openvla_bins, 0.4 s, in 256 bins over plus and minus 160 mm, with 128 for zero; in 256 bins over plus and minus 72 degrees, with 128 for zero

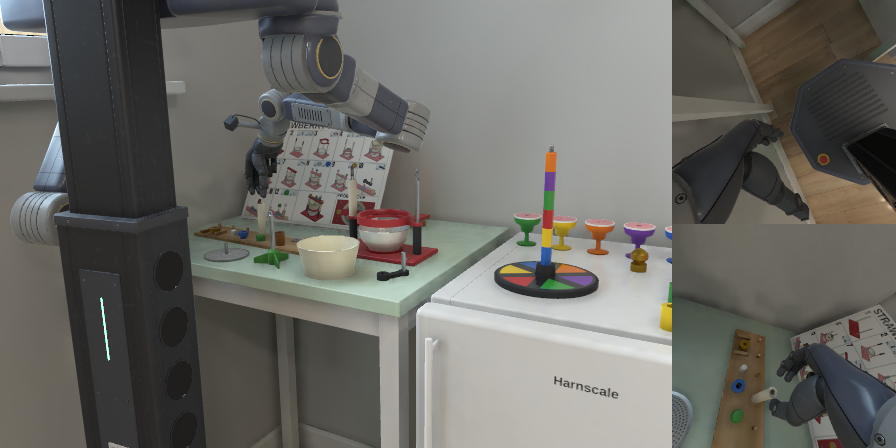R -184 -80 1465, 3 97 23, -45 -19 87, 33, tips 15 22 125, 24 71 125, 6 70 125, -10 40 66, -21 39 59. L -394 371 1282, -21 87 -44, -28 -49 -83, 96, tips 15 12 123, 21 -106 124, 4 -106 125, -13 -107 122, -28 -104 102. Base. Camera 1218, -3 -97 -23

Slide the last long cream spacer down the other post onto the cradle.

128 131 128 128 128 127 90 128 128 128 128 128 128 128 128 128 128 128 128 128 128 128 128 128 128 128 128 128 255 128 128 128 128 128 128 128 128 128 128 128 128 128 128 128 128 128 128
